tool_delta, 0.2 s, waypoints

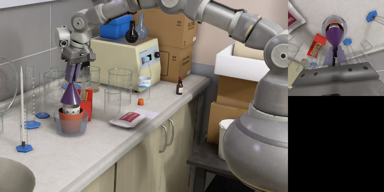R -232 485 1555, -21 96 18, -65 0 -76, 14. Camera 695, 2 33 94, 100 -6 0

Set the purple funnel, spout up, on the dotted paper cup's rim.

R501500506500500500498
